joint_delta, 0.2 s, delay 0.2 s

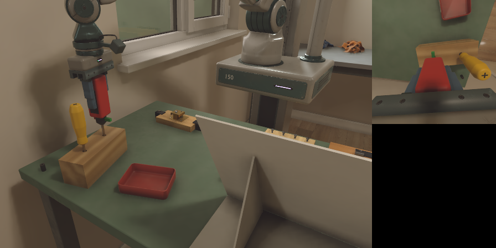R joints 8 50 -17 76 15 56 45, 649 -189 174, -1 0 -100, 95 30 -1, 42. Torso joints 600. Base. Camera 1023 386 426, -71 -55 -45, -61 79 -1

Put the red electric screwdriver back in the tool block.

R501511503502503486498520
